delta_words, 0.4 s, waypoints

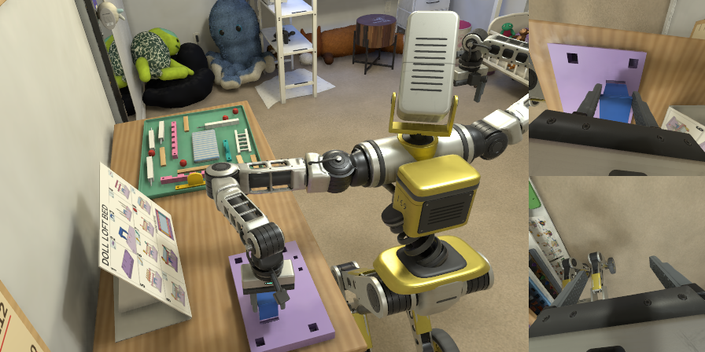R 617 693 1285, 0 100 0, 97 0 24, 110. L -52 806 589, -5 100 1, -99 -4 -11, 52. Base. Camera 913, -5 60 80, 100 8 0

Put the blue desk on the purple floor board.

L left 1 down 5 away 1 close 10 B500500500
